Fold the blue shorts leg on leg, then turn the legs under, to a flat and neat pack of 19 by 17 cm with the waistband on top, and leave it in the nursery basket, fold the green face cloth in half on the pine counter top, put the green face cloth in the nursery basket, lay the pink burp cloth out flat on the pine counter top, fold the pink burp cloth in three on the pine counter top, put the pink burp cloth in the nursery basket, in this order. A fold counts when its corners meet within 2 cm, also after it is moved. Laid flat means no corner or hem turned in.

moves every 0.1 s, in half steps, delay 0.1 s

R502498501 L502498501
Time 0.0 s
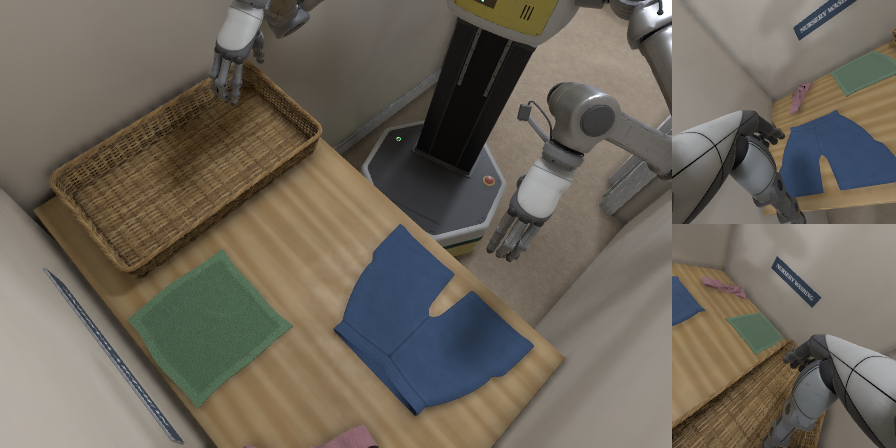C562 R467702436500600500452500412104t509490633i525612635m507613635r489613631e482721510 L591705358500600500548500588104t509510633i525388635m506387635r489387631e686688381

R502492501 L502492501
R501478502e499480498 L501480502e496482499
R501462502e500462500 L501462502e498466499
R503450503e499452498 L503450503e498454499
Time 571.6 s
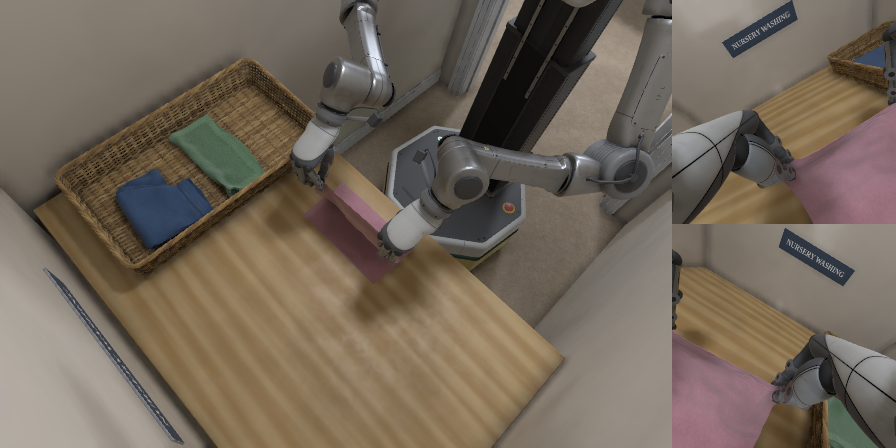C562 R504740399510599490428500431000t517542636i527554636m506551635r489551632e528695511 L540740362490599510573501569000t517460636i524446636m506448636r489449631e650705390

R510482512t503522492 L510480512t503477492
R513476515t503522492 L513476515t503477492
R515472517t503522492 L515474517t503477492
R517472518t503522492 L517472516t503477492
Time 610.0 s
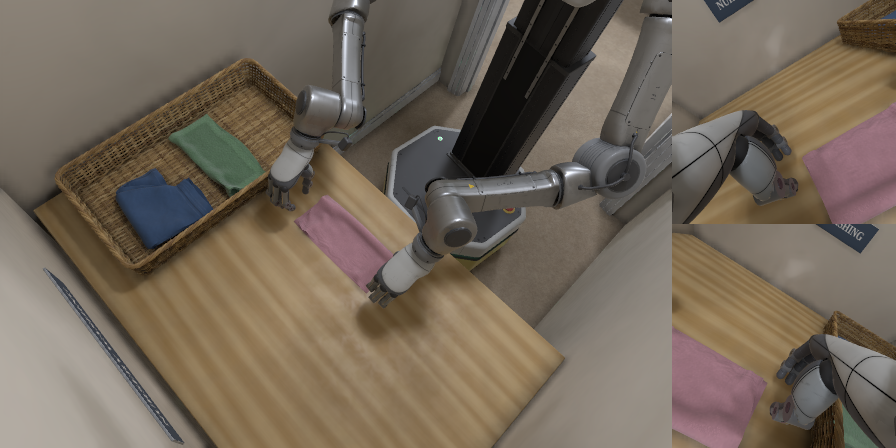C562 R493759401513599496428507431035t514525634i525576636m506576635r489577631e526689505 L542759350497599513572493569035t514475634i525424636m507424635r488424631e645703390

R506478507497498505500e502506508 L505476505494500502500
R506480507499498504500e500502506 L505480505496500501500
R504486505499500504500 L504486505
L501494504498500501500
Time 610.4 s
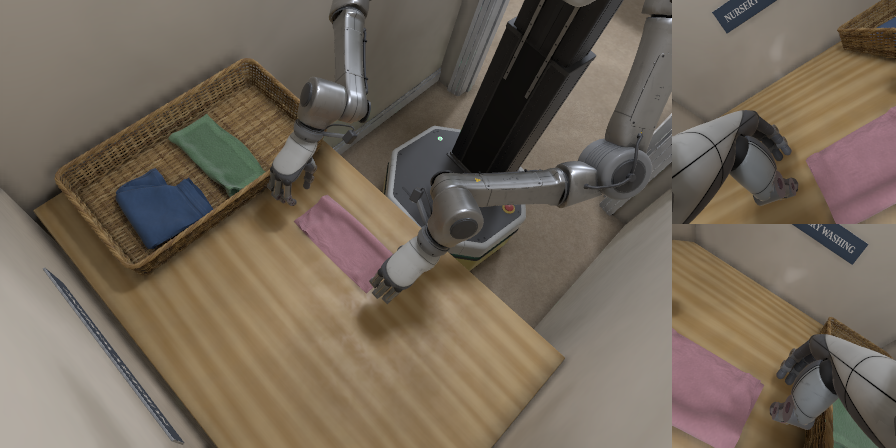C562 R494755402510599495428504431035t514525634i525576636m506576635r489577631e525691509 L543755350495599510572496569035t514475634i525424636m507424635r488424631e648704389

hold
hold
R501496504
R501496504 Le500482479
Le505464459
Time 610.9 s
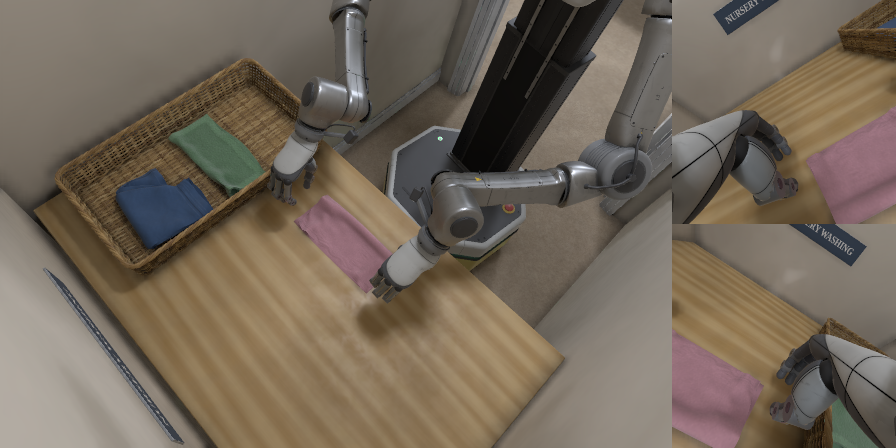C562 R494754402509599495428503431035t514525634i525576636m506576635r489577631e525691509 L543755350495599510572497569035t514475634i525424636m507424635r488424631e649704389

Le505454451
Le501452452
Le500452454
hold
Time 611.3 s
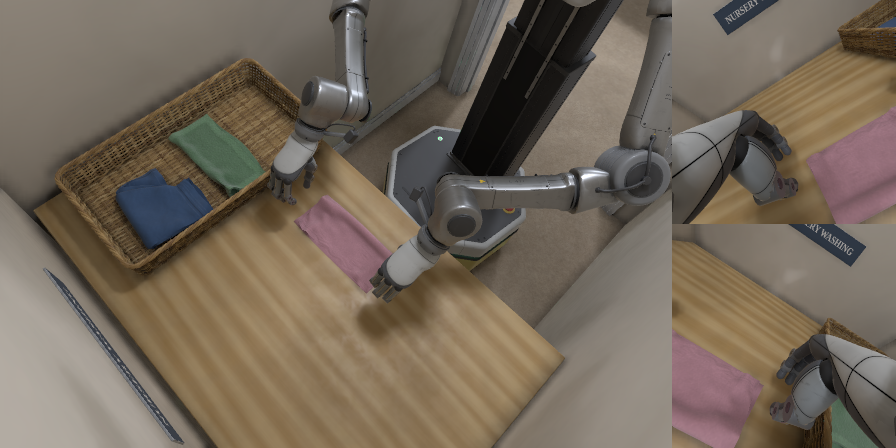C562 R494754402509599495428503431035t514525634i525576636m506576635r489577631e525691509 L542755350495599509572497569035t514475634i525424636m507424635r488424631e651695380

hold
hold
hold
R506500498501500502500t500503500i500496500m500497500r500496500 L499500504t501497500i500504500m500504500r500503500
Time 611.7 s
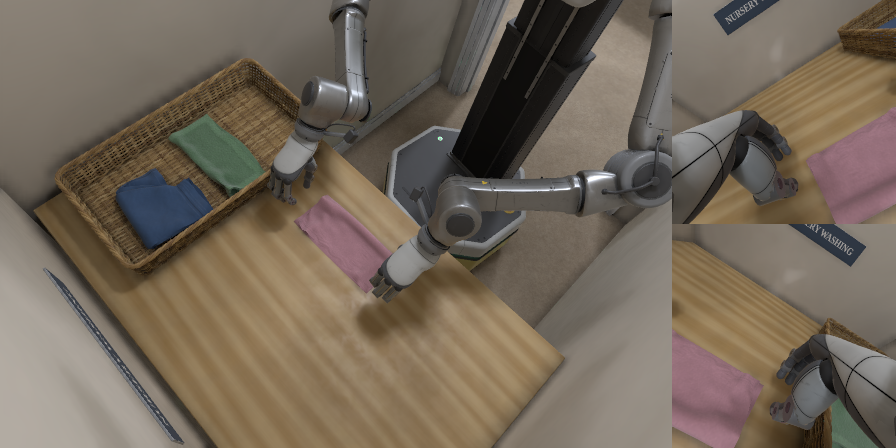C562 R494754402509599495428503431035t514525634i525576636m506576635r489577631e525691509 L542754350495599510572497569035t514475634i525424636m507424635r488424631e651692377

R510504493503500503500t500502500i500498500m500499500 L498502507t500497500i500503500m500501500r500504500
R512506490504500505500t500508499i499495499m500498500 L496504509498500499500t501491499i500505499m500502500
R513506488504500505500t500501500i500498500m500498500 L494504510t500499500i500501500m500502500
R515508487504500505500t500502500i500498500m500499500 L493504512498502499500t500498500i500503500
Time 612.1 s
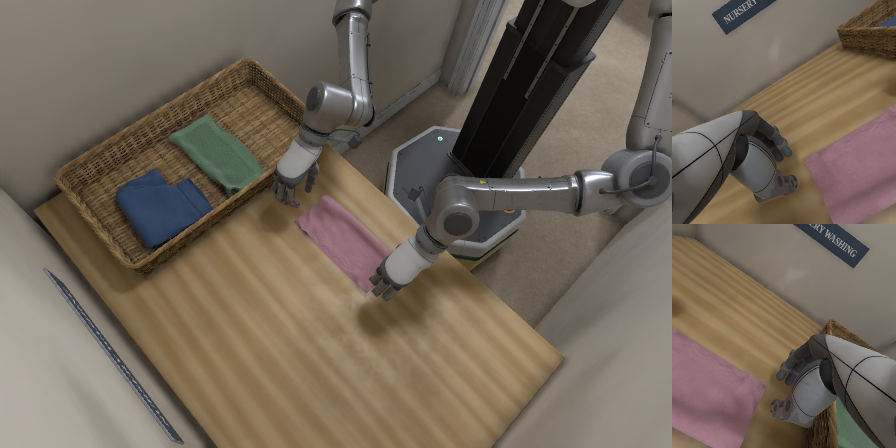C562 R495756400507600497428502431027t515530634i525572635m506574635r489573631e527691507 L542756351496600509572497569025t515469634i525429635m507426635r489427631e651693378

R514510490504500507500t500507498i500495499m500497499 L493506512498502499500t500502501i500499500m500501500
R514514490504500507500t499500500i500499500m500499500 L493506512496500499500
R514514490502500506500i500502500 L493506512496500499500
R514516490501500504500 L493508512496500499500
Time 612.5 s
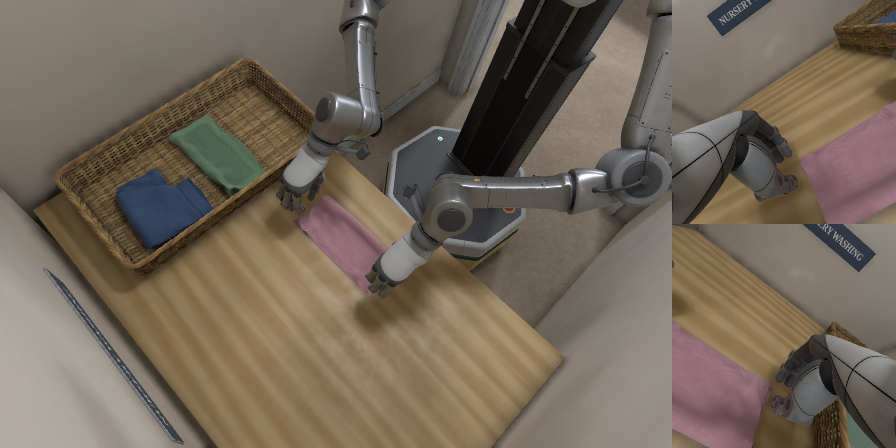C562 R498758397502600500428501431022t516532633i525569635m506572635r489573631e530692502 L540757353497600507572498569026t515471634i525428635m507428635r489427631e649694379

R510518493 L492508515497500497500
R509518495501500502500 L492508515497500497500
R507518496 L491506513496500499500
R506520498 L491506513496500499500
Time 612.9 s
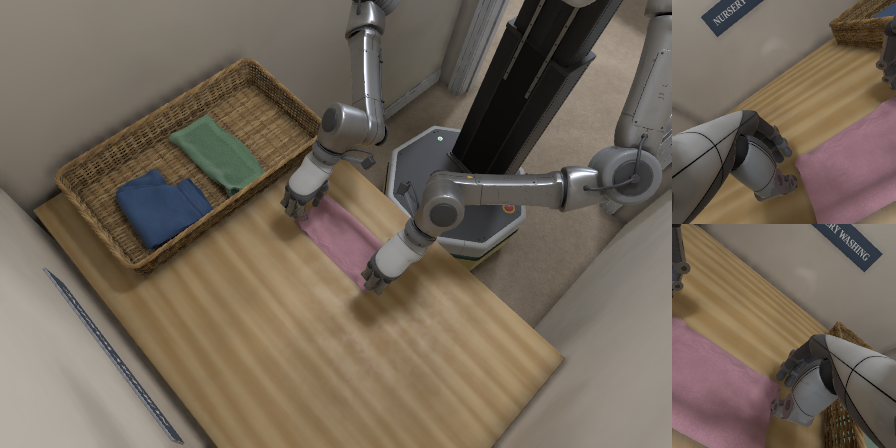C562 R500763395500600500428501431026t515530634i525572635m506572635r489573631e534692499 L539759355498600505572498569027t515471634i525428635m507428635r489427631e646695381

R506520498 L493508512
R504522501 L493508512498500499500
R502520501 L493506512498500499500
R499516504 L493504510496500499500
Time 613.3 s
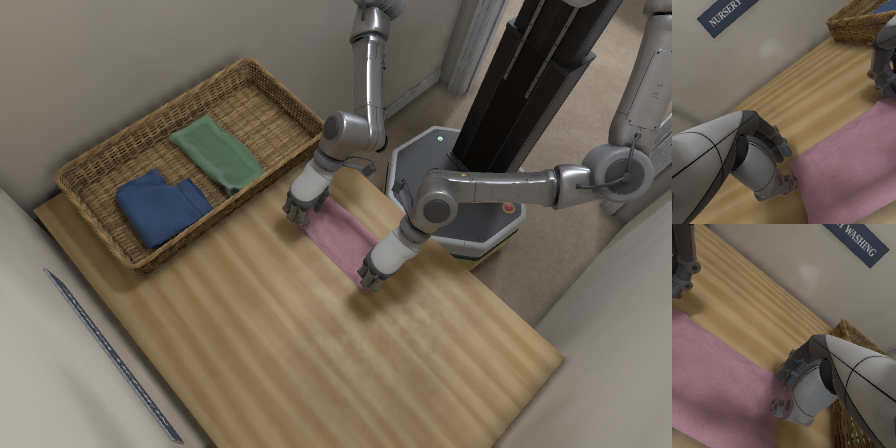C562 R501768394500600500428501431026t515530634i525572635m506572635r489573631e537693496 L537762357499600503572499569027t515471634i525428635m507428635r489427631e644697383

R496514507 L494504510e484498502
R494512510 L496504509498500499500
R496510509 L498502507
hold
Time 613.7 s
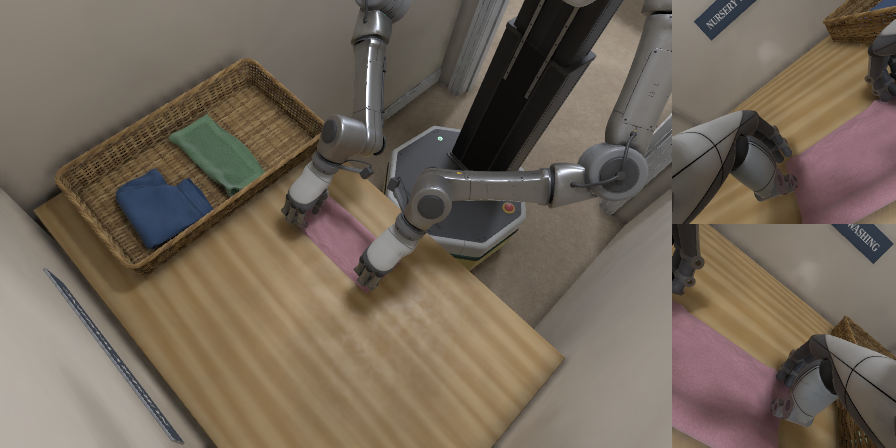C562 R500771395500600500428500431026t515530634i525572635m506572635r489573631e539694495 L535763358500600501572500569027t515471634i525428635m507428635r489428631e642697384

hold
hold
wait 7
R499490504
R499484504
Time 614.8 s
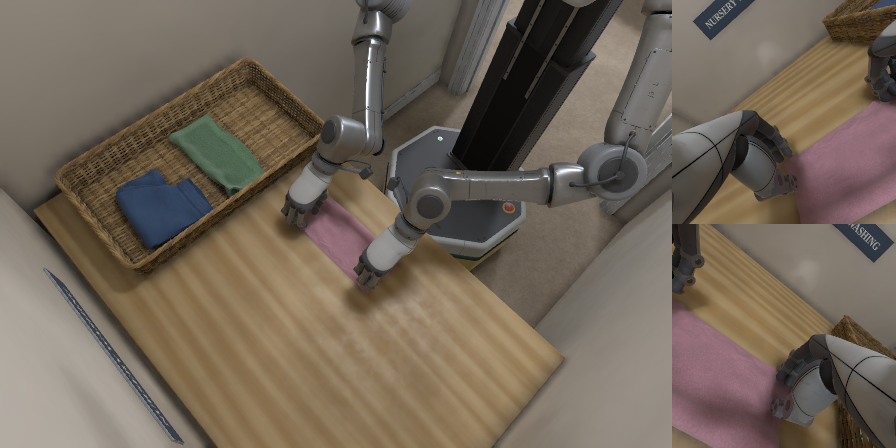C562 R500772395500600500428500431026t515530634i525572635m506572635r489573631e539694495 L535763358500600501572500569027t515471634i525428635m507428635r489427631e642697384

R499478504
R501474504
R504474505e483490505
R505474505e485490504
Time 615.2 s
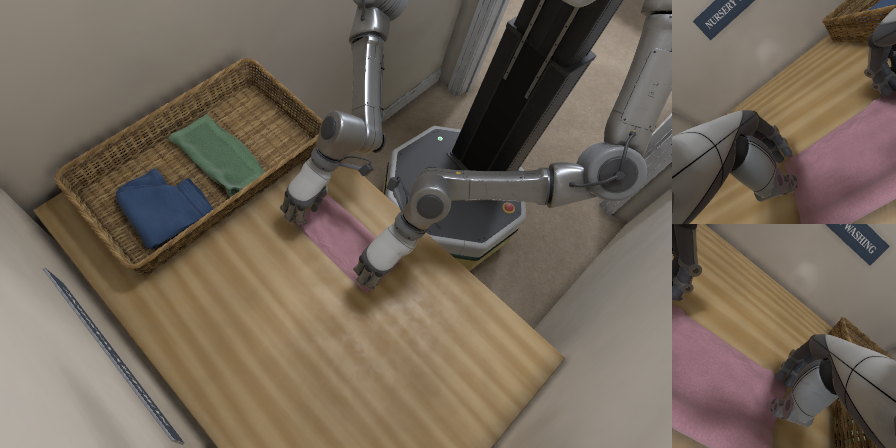C562 R499768395500600500427500431026t515530634i525572635m506572635r489573631e537694497 L535763358500600501572500569027t515471634i525428635m507428635r489427631e642697384

R504476505
R505482505
hold
R503494503
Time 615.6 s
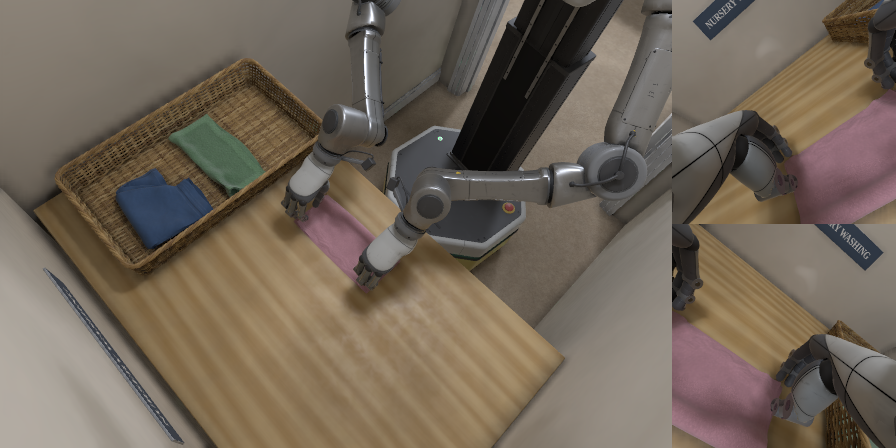C562 R500764395500600500428500431026t515530634i525572635m506572635r489573631e534693499 L535763358500600501572500569027t515471634i525428635m507428635r489427631e642697384

hold
hold
hold
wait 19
R502502499499498498500 L497502505500502500500
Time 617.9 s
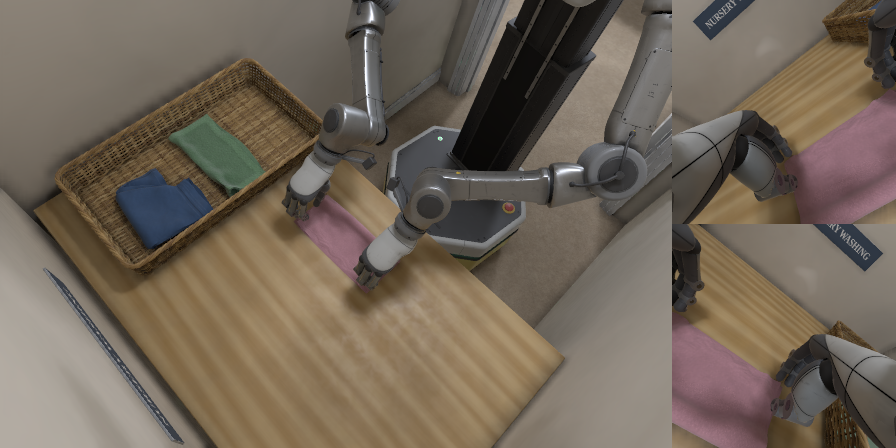C562 R500763395500600500428500431026t515530634i525572635m506572635r489573631e534693499 L535763358500600501572500569027t515471634i525428635m507428635r489427631e642697384

R505506496498496499500 L496506507501504502500
R507508494498496499500 L494508508502504501500
R507510496498496499500 L494510508502504501500
R507510494498494499500 L494512508501504502500
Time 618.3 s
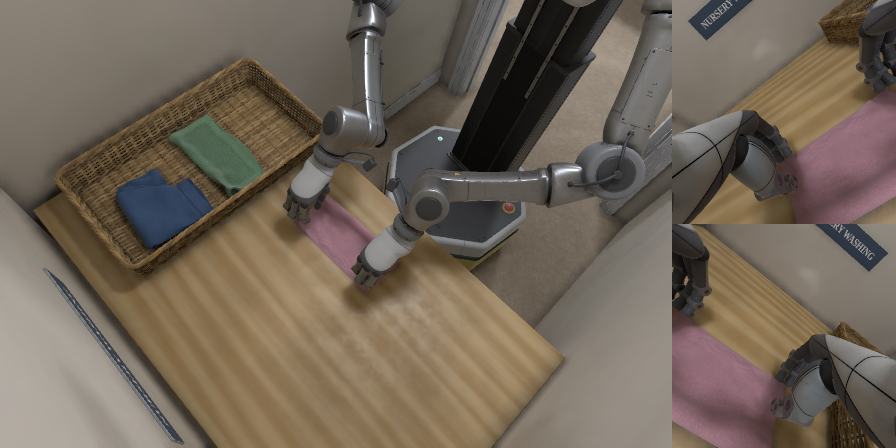C562 R501765394501600499429501429026t515530634i525572635m506572635r489573631e535693498 L534765359499600502574499567027t515471634i525428635m507428635r489427631e641697384

R507512496498496499500 L494514508501504502500
R506514498498498499500 L496514507
R504516501 L497514505501502502500
R502514501 L499514504
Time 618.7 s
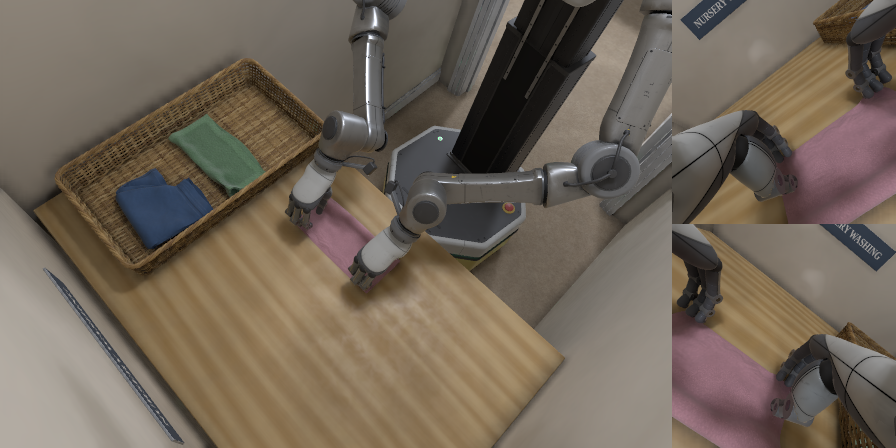C562 R502768393502600498431500428026t515530634i525572635m506572635r489573631e537693496 L533768360499600502576500565027t515471634i525428635m507428635r489427631e640698386

R502512501 L501512504
R502510501 L501510504
R501510504 L501508504
R505504505 L504504505
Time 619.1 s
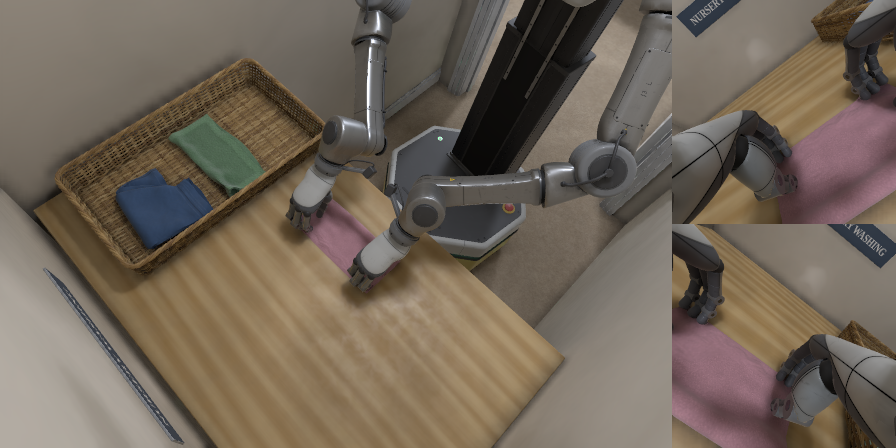C562 R503771392502600498431500428026t515530634i525572635m506572635r489573631e539693495 L533771360498600503576500565027t515471634i525428635m507428635r489427631e639699387

R509500510 L507500509
R510498512 L509498510
R510496514 L511498511
R513498515 L512498513
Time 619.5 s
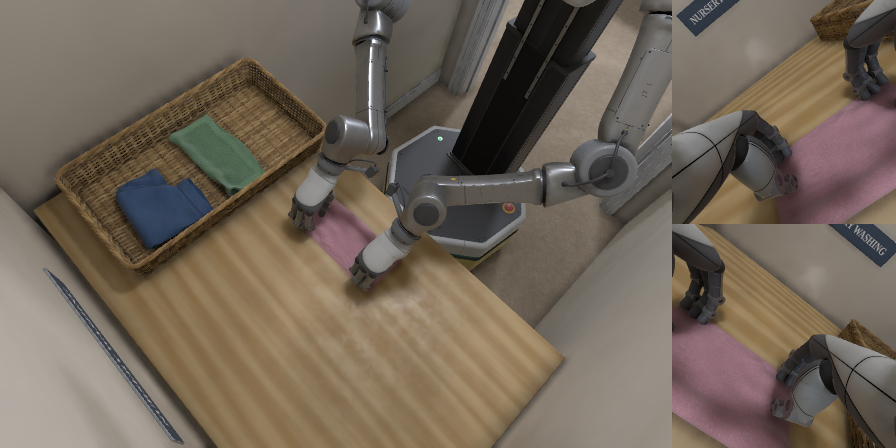C562 R504772393502600498431500428026t515530634i525572635m506572635r489573631e539695496 L534772362498600502576500565027t515471634i525428635m507428635r489427631e640700388

R514498515 L513498515
R514498515 L515498517
R514498515 L515496517
R515498517 L514498515
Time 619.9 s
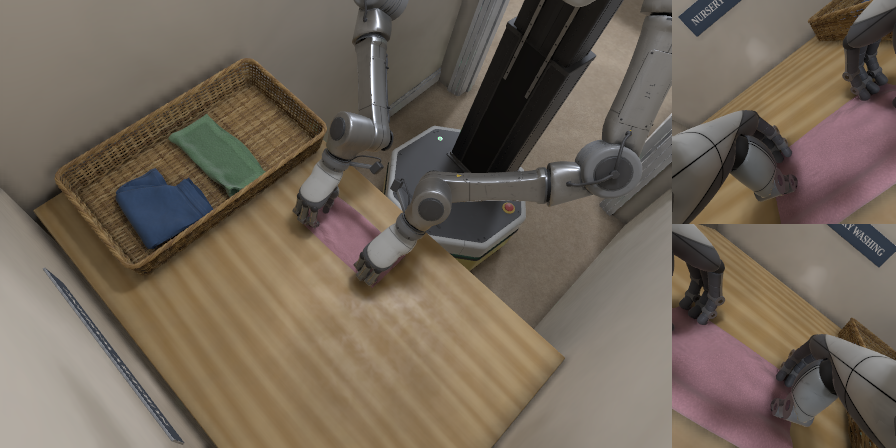C562 R507772396502600498431500428026t515530634i525572635m506572635r489573631e538697500 L537772365498600502576500565027t515471634i525428635m507428635r489428631e644701388

R513498517 L514498513
R513498515 L514498513
R511498511 L512498513
R511498511 L510498512
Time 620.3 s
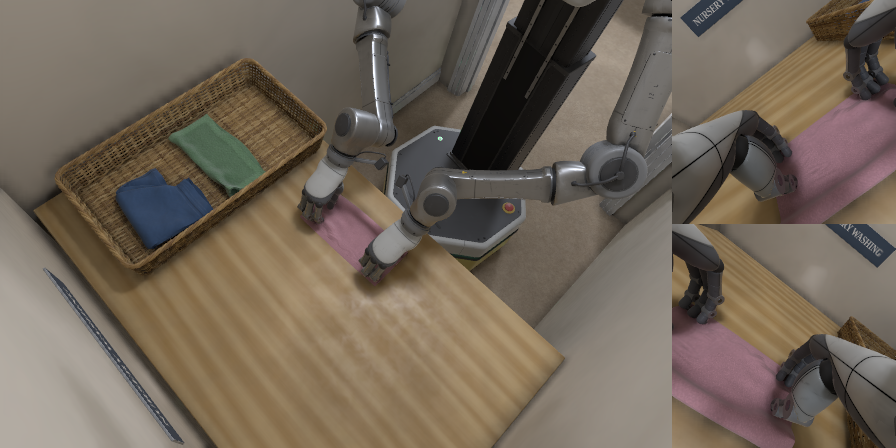C562 R510772399502600498431500428026t515530634i525572635m506572635r489573631e538699504 L540772367498600502576500565027t515471634i525428635m507428635r489428631e647703388

R509498510 L509498510
R504498507
hold
hold
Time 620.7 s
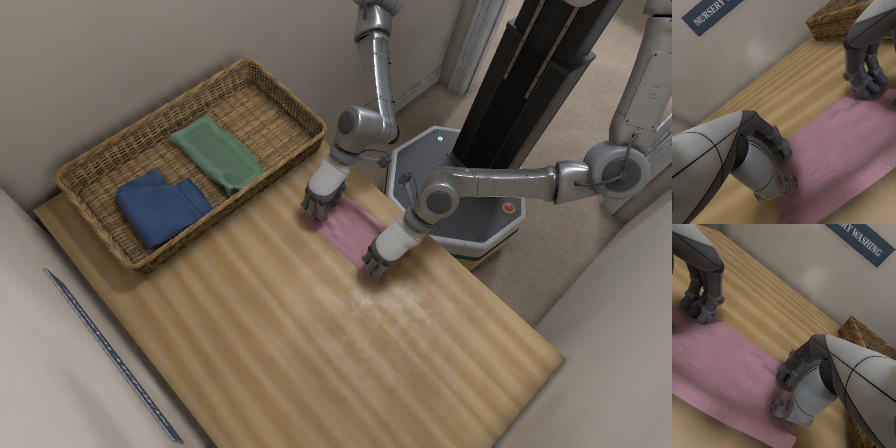C562 R511772400502600498431500428026t515530634i525572635m506572635r489573631e538700506 L541772368498600502576500565027t515471634i525428635m507428635r488428631e649703389

hold
R498498501 L498498501
R495498497 L495498497
R493498496 L493498496
R492498494 L493498496
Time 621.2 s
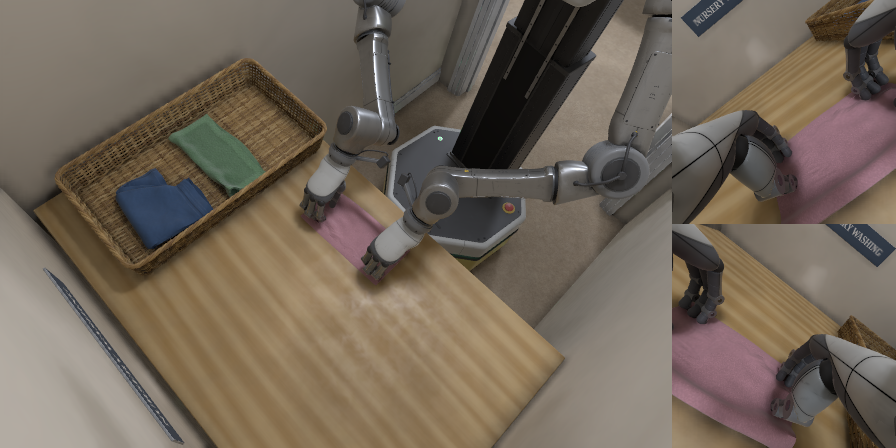C562 R510772400502600498431500428026t515530634i525572635m506572635r489573631e538700505 L540772368498600502576500565027t515471634i525428635m507428635r489428631e648703389

R495498495 L495498495
R495496495 L495498495
R495498495 L495496495
R493498496e496488485 L493496498500500500500
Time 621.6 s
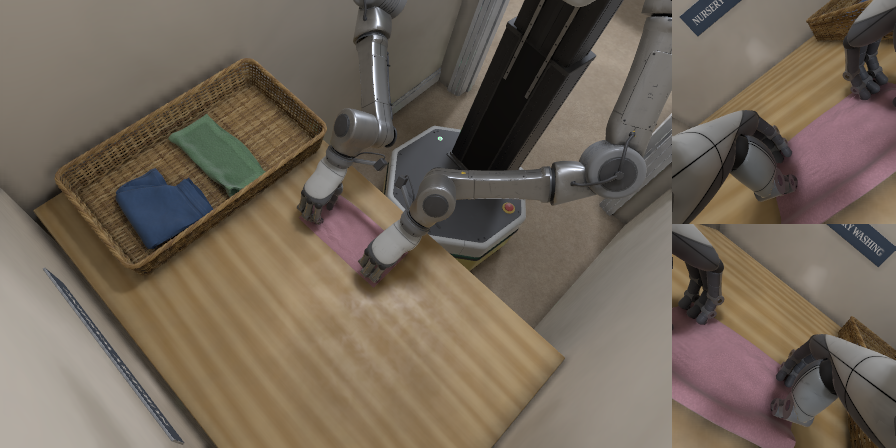C562 R509772398502600498431500428026t515530634i525572635m506572635r489573631e538699503 L539772366498600503576500565026t515471634i525428635m507428635r489428631e646703389

L496498499e488492495
hold
hold
hold
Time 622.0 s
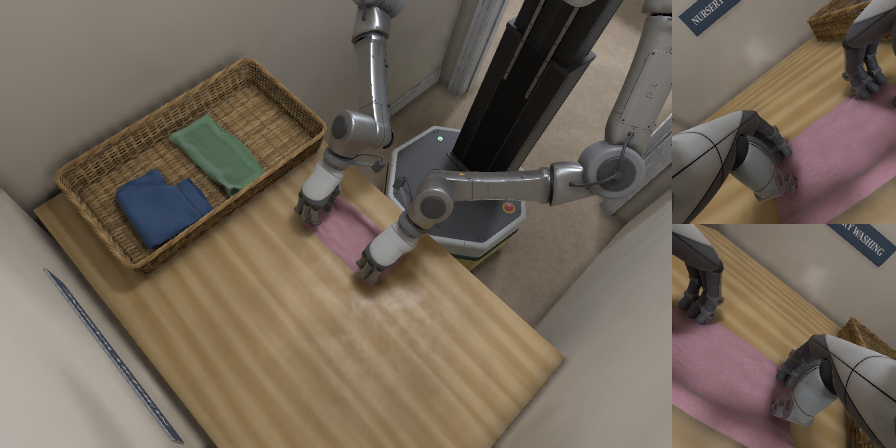C562 R507772397502600498431500428026t515530634i525572635m506572635r489573631e538697502 L538772365498600503576500565026t515471634i525428635m507428635r489428631e645701388

hold
R501492502501498498500 L501492502502500499500
R500488500 L499486502501502498500
R500484500501498498500 L498484501501502498500
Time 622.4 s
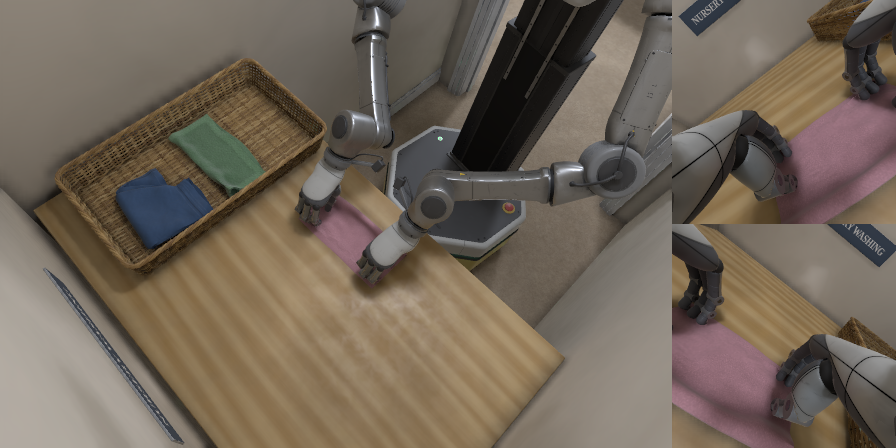C562 R508772397503600498431501427026t515530634i525572635m506572635r489573631e537697501 L538772365498600503576499565027t515471634i525428635m507428635r489428631e645701387

R499484498503498497500 L496486501501502498500
R496488495503496497500 L494488500503502497500
R495494491503496497500 L489492497503504495500
R492498488503498497500 L484498494503502495500
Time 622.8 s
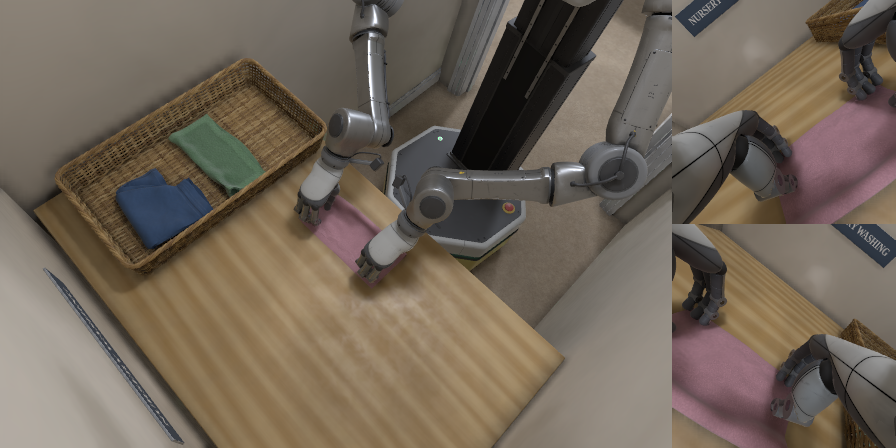C562 R507769396505600500433504426026t515530634i525572635m506572635r489573631e536695500 L537769365500600505577497564027t515471634i525428635m507428635r489428631e644699386

R489496484503498497500 L481498493503502497500
R490496488 L484498494
R496498493 L491498498
R500504500 L496502501
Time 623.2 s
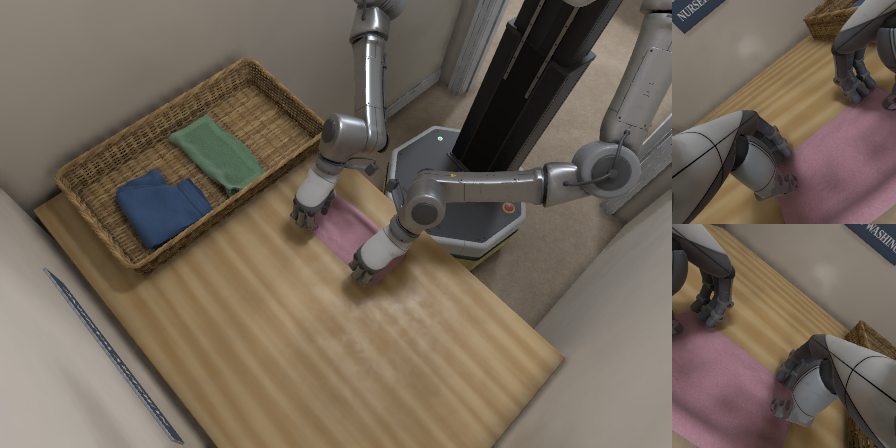C562 R505769392507600503434507425026t515530634i525572635m506572635r489573631e537691494 L534769363503600507578493562027t515471634i525428635m507428635r489428631e639697385

R501508504 L501508502
R502512506 L502512501
R501510504 L501510504
R501506504 L501506504
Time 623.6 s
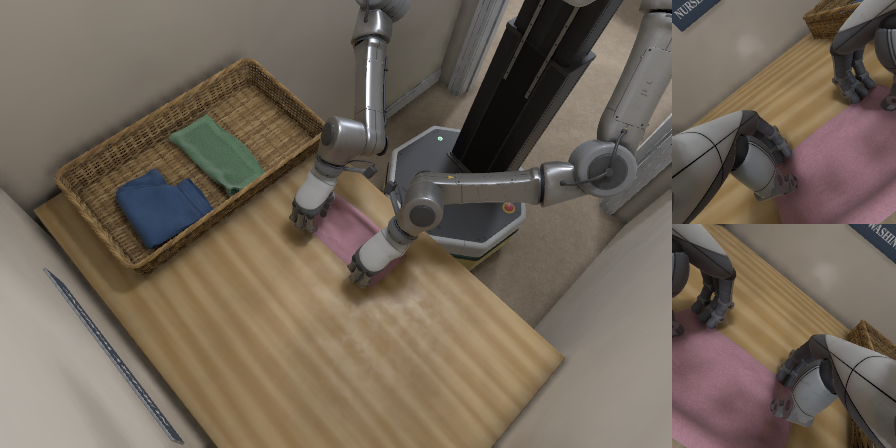C562 R505771392507600503434507425026t515530634i525572635m506572635r489573631e539691492 L533771363503600507578493562027t515471634i525428635m507428635r489428631e638698386

hold
R504500507 L504500505
R507500510m500501501 L507500509
R510500512 L509500510
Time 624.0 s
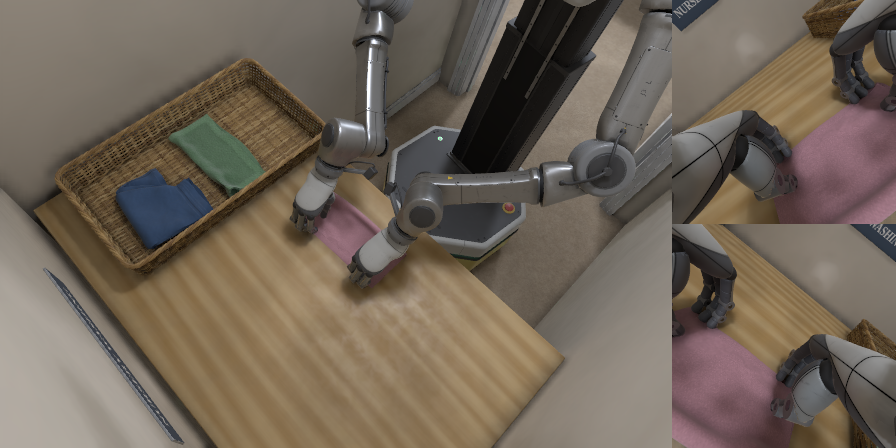C562 R505772392507600503434507425026t515530634i525572635m506572635r489573631e540692492 L533772363502600507578494562026t515471634i525428635m507428635r489428631e638698386

R512498513i500500501m500501501 L511500511
R514500515 L514500515
R515500517 L514500515m499499501
R515500517 L514500515
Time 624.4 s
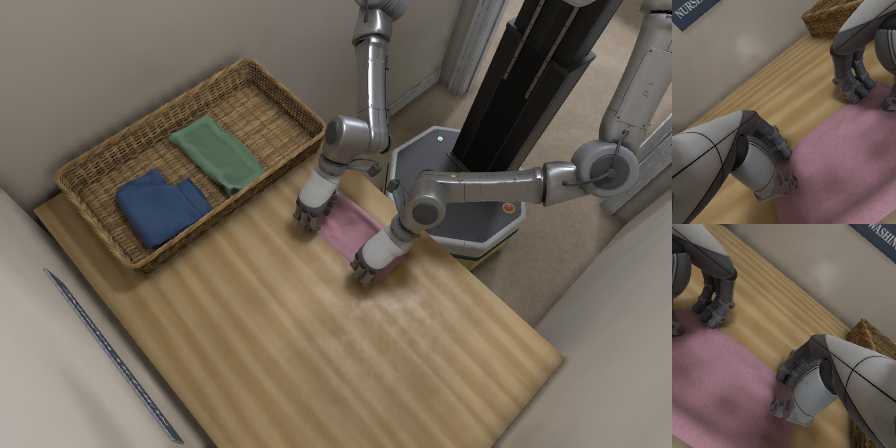C562 R507772394507600503434506425026t515530634i525572636m506572635r489573631e538694496 L535772365502600507578494563026t515471634i525428635m507428635r489428631e641699387

R515500517i500500499 L514500513
R514500515 L514500513
R512500513 L512500513
R510500514 L511500511m501500500
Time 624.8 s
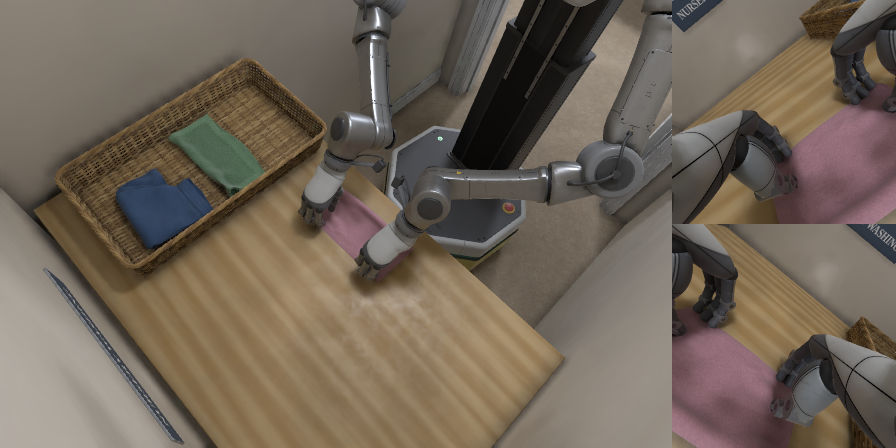C562 R510772397507600503434506425026t515530634i525572635m506572635r489573631e538696500 L538772368502600507578494562027t515471634i525428635m506428635r489428631e644700387

R510500512 L509500510
hold
hold
hold
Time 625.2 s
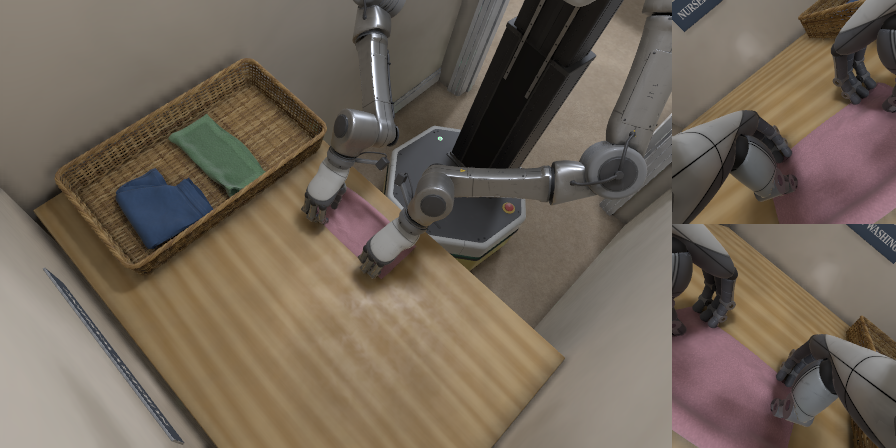C562 R512772398507600503434506425026t515530634i525572635m506572635r489573631e537697502 L540772369502600507578494563027t515471634i525428635m507428635r489428631e645701387

hold
R507500509 L506500507
R511500511 L511500511
R514500515 L513500515
R514500515 L513500515m500499501e503498495
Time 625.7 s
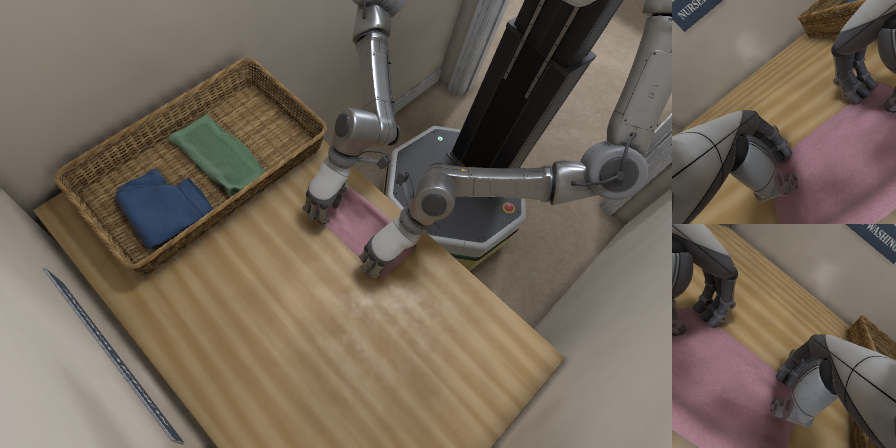C562 R513772399507600503434506425026t515530634i525572635m506572635r489573631e537698503 L540772370502600507578494563027t515471634i525428635m507428635r489428631e646701387

R512500513 L512500513e503498495
R510500514e494500508 L511500511
R512500513 L513500511
R512500513 L514500513
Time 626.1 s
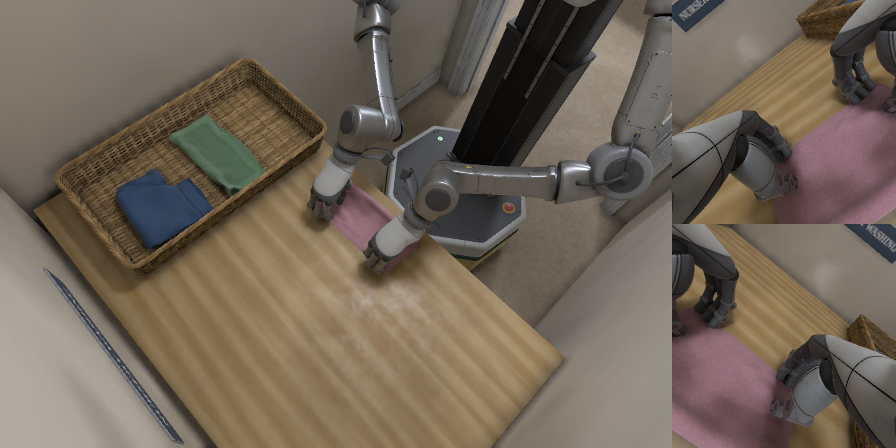C562 R515772402507600503434506425026t515530634i525572635m506572635r489573631e537699506 L543772372502600507578494563027t515471634i525428635m507428635r489428631e649701387

R513500515 L512500513m499499500
R513500515 L512500513m499500500
R512500513 L512500513
R512500513 L512500513
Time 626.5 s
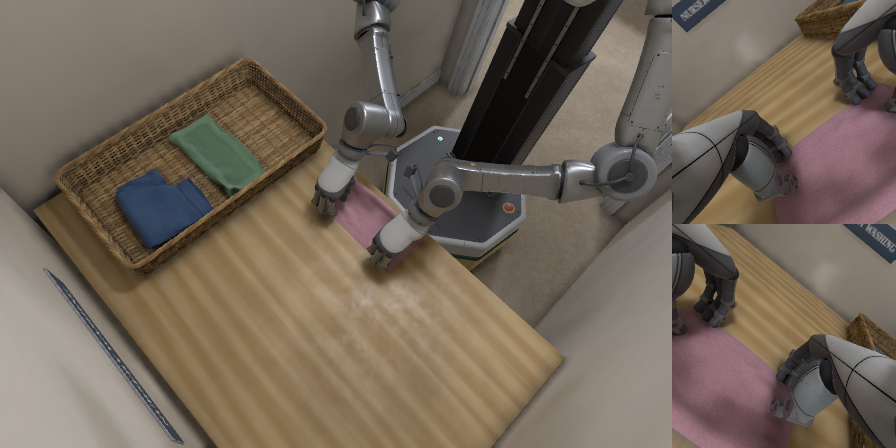C562 R518772404507600503434506425026t515530634i525572635m506572635r489573631e536701509 L545772374502600507578494562027t515471634i525428635m506427635r489428631e651702387

R512500513 L512500513
R512500513 L514500513m501500501
R512500513 L512500513
R512500513m501500500 L511498511
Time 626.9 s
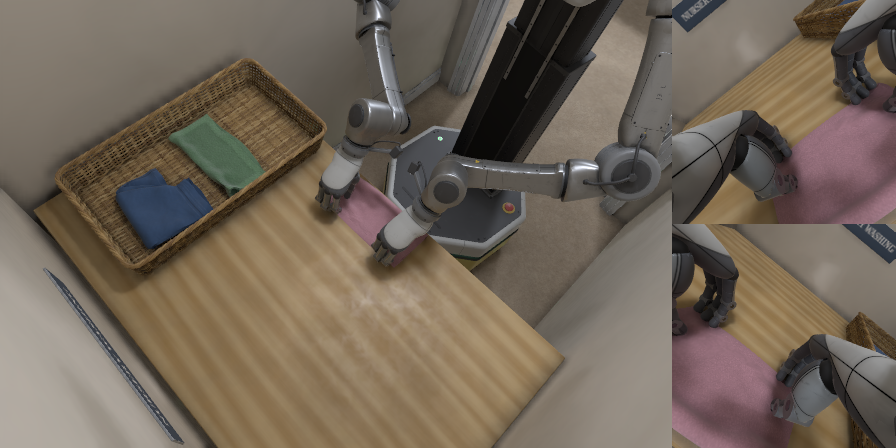C562 R520772406507600503434506425026t515530634i525572635m506572635r489573631e536702512 L548772377502600507578494563027t515471634i525428635m506428635r489428631e654703388

R509494510 L508494508
R504486505498500501500 L504486505
R503480503 L503480503498500501500
R504480505499500502500m499500500 L504480505m500500499
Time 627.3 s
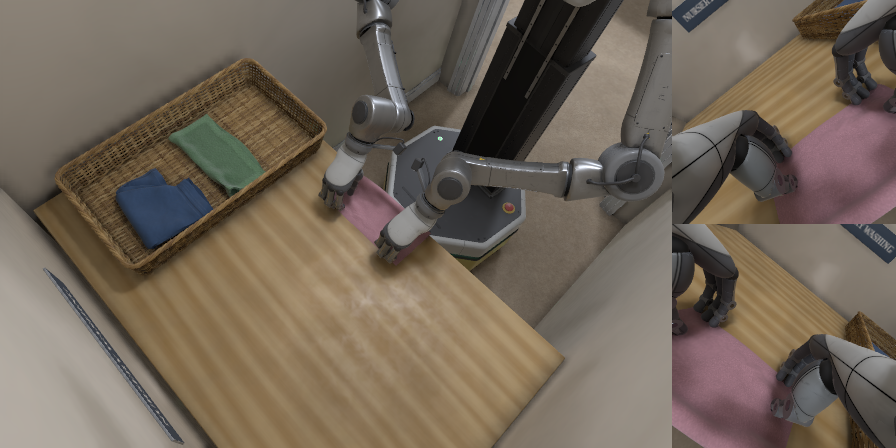C562 R522771408507600502434506425026t515530634i525572635m507572635r489573631e536703514 L549771378503600507578494563027t515471634i525428635m507427636r489428631e656703388

R507480509499500502500 L507480509497500503500
R510482512497500503500 L511480511497500503500
R513482515497502503500 L517482516497500503500
R518484520497502505500e497504518 L518484520497498503500
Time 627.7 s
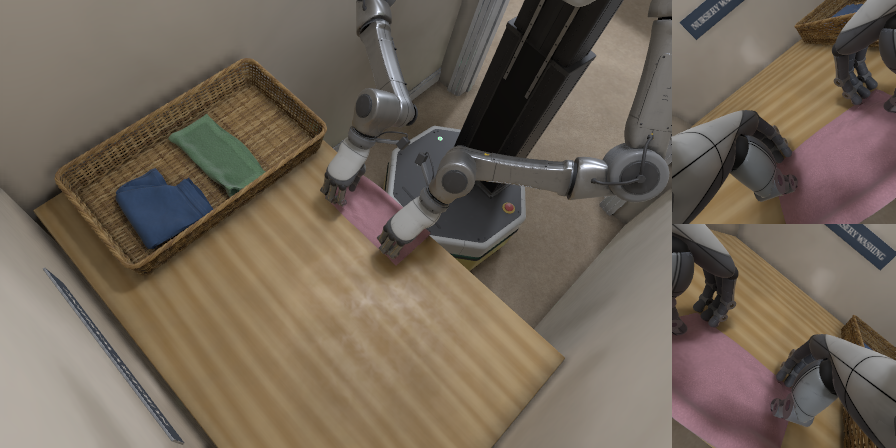C562 R523767409505600501434504425026t515530634i525572635m506572635r489573631e536703517 L550767379501600505578496563027t515471634i525428635m507428635r489428631e658703387

R522484525 L523486523497498503500
R524486527499502502500 L525486524496498501500
R522492527499502502500 L525490524
R523496525 L525494522498500501500e517502502
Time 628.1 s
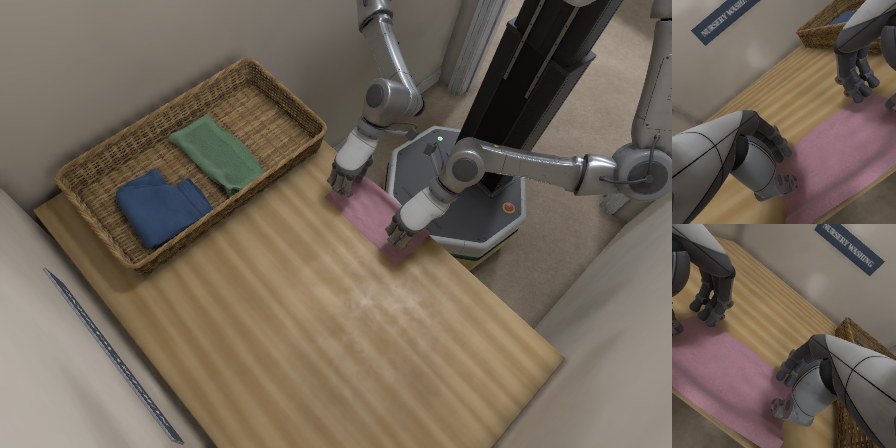C562 R527764413502600499433501426026t515530634i525572635m506572635r489573631e535705522 L555764383499600502577499564027t515471634i525428635m507428635r489428631e663704389

R523498523 L525498522e517500502
R523500523 L523500523e516502504
R521500523 L523500523
R521498523 L523498523
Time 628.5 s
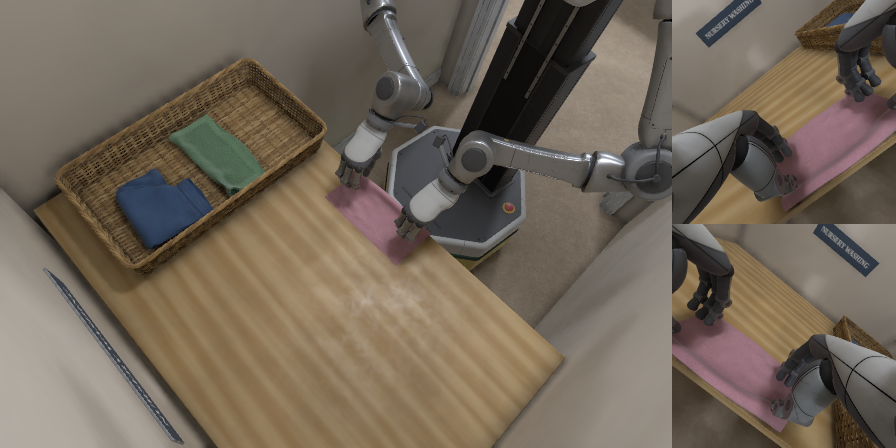C562 R531764418501600498433500426026t515530634i525572635m506572635r489573631e537707526 L560764388499600501577500564027t515471634i525428635m507428635r489428631e668705390

R521498523 L522498521
R521498523 L520496521
R520498521 L520498519
R520500519 L520500519
